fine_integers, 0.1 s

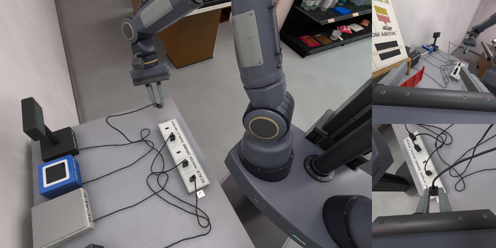R 191 -495 150, 16 50 -85, 75 -63 -22, 17. L 431 100 282, 13 -98 -16, -97 -15 17, 110. Base. Camera 451 -147 649, -44 -37 -82, -70 71 5
19073,-49473,14982,-24660,-10653,-5015,1686,43075,9987,28247,15041,-11019,10976,11000,0,0,0

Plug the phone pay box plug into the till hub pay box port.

18124,-49553,12135,-23354,-11700,-6532,0,43072,9979,28248,15037,-11022,10988,11000,-3,8,-1
